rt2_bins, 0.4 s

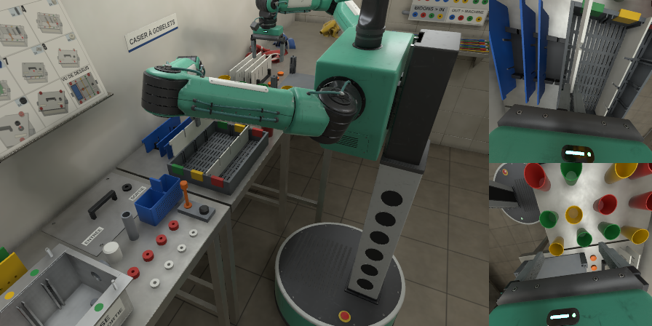R 475 -241 1108, -1 0 -100, 100 5 -1, 110. L 573 156 987, 0 0 -100, -100 -4 0, 4. Base. Camera -105 993 1618, 40 -68 -61, -88 -48 -4

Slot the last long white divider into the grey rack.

0 128 128 128 128 128 128 0 90 131 114 127 128 128 255 128 128 128
